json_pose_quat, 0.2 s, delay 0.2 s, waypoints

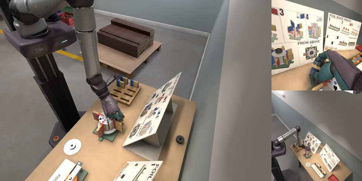R 553 102 955, 20 31 -93, 89 -45 4, 21, tips 15 28 124, 24 64 125, 6 65 125, -10 41 62, -21 40 56. Base. Camera 925 -215 1625, -46 54 -71, 74 67 3
{"arm": {"position": [0.553, 0.102, 0.955], "rotation": [0.082, -0.836, -0.516, -0.169], "gripper": 0.021, "thumb": [0.015, 0.028, 0.124], "index": [0.024, 0.064, 0.125], "middle": [0.006, 0.065, 0.125], "ring": [-0.010, 0.041, 0.062], "little": [-0.021, 0.040, 0.056]}, "base": [0.000, 0.000, 0.000]}

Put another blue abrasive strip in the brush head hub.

{"arm": {"position": [0.546, 0.107, 1.000], "gripper": 0.022, "thumb": [0.015, 0.029, 0.124], "index": [0.024, 0.065, 0.125], "ring": [-0.010, 0.041, 0.063], "little": [-0.021, 0.040, 0.058]}}
